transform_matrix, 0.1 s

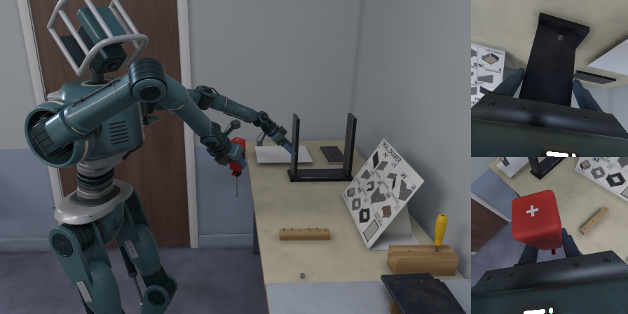R 408 188 293, 14 71 -69, 98 -21 -2, 42. L 469 764 149, 66 26 -70, -36 93 0, 95. Base. Camera 860 -1047 829, -32 87 -36, 94 34 -1
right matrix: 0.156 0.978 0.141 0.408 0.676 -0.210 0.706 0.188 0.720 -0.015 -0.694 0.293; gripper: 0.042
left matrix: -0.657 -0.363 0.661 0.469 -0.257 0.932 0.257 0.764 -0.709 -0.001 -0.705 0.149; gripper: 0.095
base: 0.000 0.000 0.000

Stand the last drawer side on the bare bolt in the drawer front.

right matrix: 0.156 0.978 0.141 0.408 0.676 -0.210 0.707 0.189 0.721 -0.015 -0.693 0.293; gripper: 0.032
left matrix: -0.664 -0.362 0.654 0.469 -0.253 0.932 0.259 0.764 -0.704 0.007 -0.710 0.145; gripper: 0.110
